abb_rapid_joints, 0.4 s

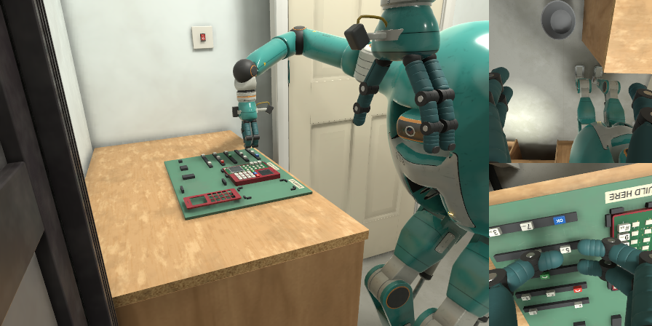R joints 116 104 -99 117 -79 72 130, 429 -384 52, 1 4 -100, 9 100 4, 13, tips 0 -16 130, 12 15 131, -12 14 131. L joints 137 84 -81 117 -61 97 -26, 414 217 243, 0 0 -100, 0 -100 0, 126, tips 0 75 145, 12 -74 147, -12 -74 147. Torso joints 384. Base. Camera 735 570 354, -27 -90 -33, -95 31 -5
T_ROB_R: MoveAbsJ [116.2,103.7,-99.0,116.9,-79.3,72.0,130.0], vmax, fine, tool0;
T_ROB_R: g_MoveTo 13.3;
T_ROB_R: Set_thumb [0.0,-15.9,130.3];
T_ROB_R: Set_index [11.5,14.9,130.7];
T_ROB_R: Set_middle [-11.5,14.0,130.6];
T_ROB_L: MoveAbsJ [136.9,83.9,-80.8,116.8,-60.9,97.5,-25.7], vmax, fine, tool0;
T_ROB_L: g_MoveTo 126.1;
T_ROB_L: Set_thumb [0.0,75.1,145.4];
T_ROB_L: Set_index [11.5,-74.1,146.5];
T_ROB_L: Set_middle [-11.5,-74.1,146.5];
Set_torso [384.2];
Set_base [0.0,0.0,0.0];

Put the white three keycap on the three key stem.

T_ROB_R: MoveAbsJ [112.0,111.2,-99.2,111.0,-76.4,70.6,115.9], vmax, fine, tool0;
T_ROB_R: Set_thumb [0.0,-16.2,129.9];
T_ROB_R: Set_index [11.5,15.0,130.7];
T_ROB_R: Set_middle [-11.5,13.7,130.6];
